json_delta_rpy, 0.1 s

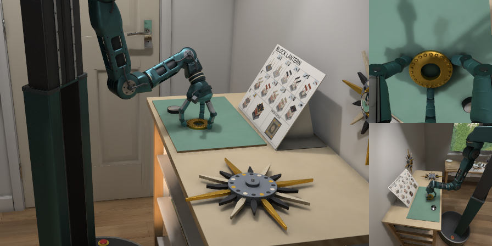R 327 245 23, 0 0 -100, -94 34 0, 90, tips 0 -51 152, 47 27 152, -47 27 152. Base. Camera 929 -1386 742, -35 86 -39, 92 38 2

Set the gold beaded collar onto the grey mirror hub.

{"arm": {"grip": 0.49, "thumb": {"thumb_x": 0.0, "thumb_y": 2.1, "thumb_z": 0.6}, "index": {"index_x": -1.6, "index_y": -0.9, "index_z": 0.0}, "middle": {"middle_x": 1.4, "middle_y": 0.2, "middle_z": -0.1}}}
